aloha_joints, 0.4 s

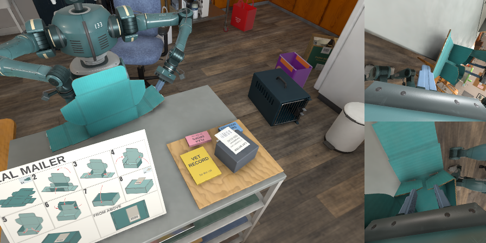R joints 105 33 -103 90 -70 84 -40, 483 -122 79, -7 11 -99, -99 -8 6, 43. L joints 100 82 -114 119 -60 43 -143, 404 234 23, 24 -67 -70, 23 -66 71, 0. Torso joints 257. Base. Camera 1296 -28 757, -63 29 -72, 41 91 0
[1.753, 1.436, -1.991, 2.079, -1.053, 0.743, -2.489, 0.00, 1.839, 0.570, -1.790, 1.566, -1.221, 1.458, -0.700, 0.39, 0.257, 0.000, 0.000, 0.000]

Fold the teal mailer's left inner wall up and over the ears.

[1.746, 1.322, -1.940, 1.941, -0.984, 0.797, -2.600, 0.01, 1.812, 0.561, -1.802, 1.551, -1.216, 1.455, -0.714, 0.40, 0.257, 0.000, 0.000, 0.000]
